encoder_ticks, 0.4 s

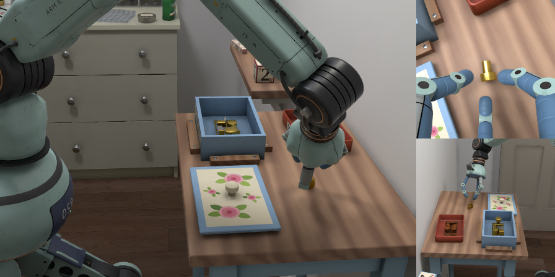R joints 25 33 83 41 71 2, 517 -92 57, 8 58 -81, 69 -62 -37, 36, tips 0 -26 146, 22 13 146, -22 13 146. Torso joints 149. Base. Camera 346 -911 541, -1 88 -47, 100 3 2
2330,2427,2994,2515,2856,2076,36,0,-26,146,22,13,146,-22,13,146,149,0,0,2048

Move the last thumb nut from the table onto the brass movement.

2366,2470,2973,2586,2922,2360,36,0,-25,146,22,13,146,-22,13,146,149,0,0,2048
